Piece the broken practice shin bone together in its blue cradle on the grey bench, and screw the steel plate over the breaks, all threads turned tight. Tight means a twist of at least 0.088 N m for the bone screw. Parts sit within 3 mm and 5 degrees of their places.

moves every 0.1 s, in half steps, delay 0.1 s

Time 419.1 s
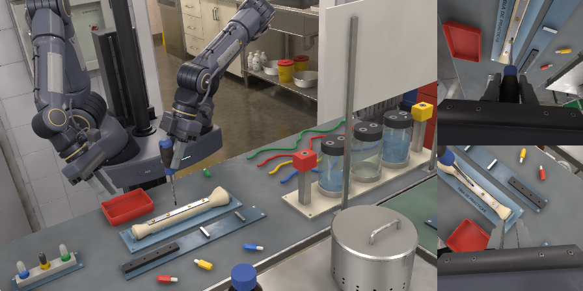C528 R420649474548587487475499403020e388541535 L455639490465587465571500430031e521564569

L472506484498454501500
L483504493500474500500
L495500498500490500500
hold
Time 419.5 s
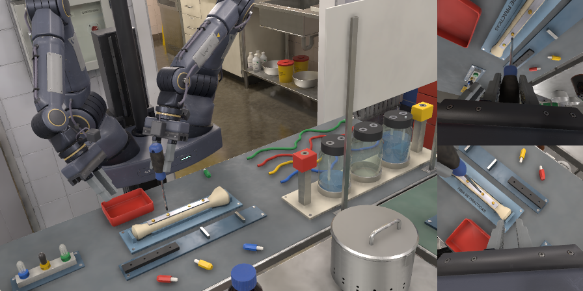C528 R420649473548587487475499403020e388541535 L450640487476587457588500452031e507555568

hold
hold
hold
L498500505
hold
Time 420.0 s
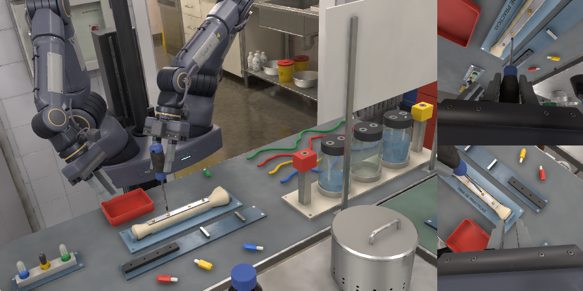C528 R420649473548587487475499403020e388541535 L450641486476587456588500452031e507555568

hold
hold
L499504503
L499510503
L501512502
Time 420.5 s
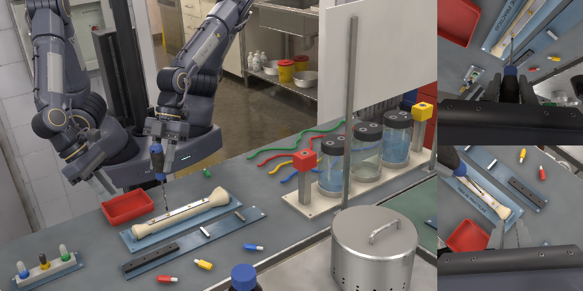C528 R420649473548587487475499403020e388541535 L450641487476587456588500452031e507555568

L502510504
L502508504
L499506503
L499506503
